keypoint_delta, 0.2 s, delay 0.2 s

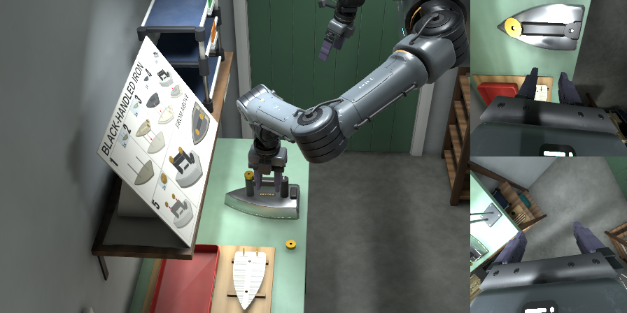R 247 1157 1823, -27 96 3, 55 13 83, 94. L 18 1216 1262, 0 100 0, 97 0 -26, 42. Base. Camera 2178, -4 66 75, 100 6 0

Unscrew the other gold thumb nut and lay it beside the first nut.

R500500500 L460501574488499477512499524
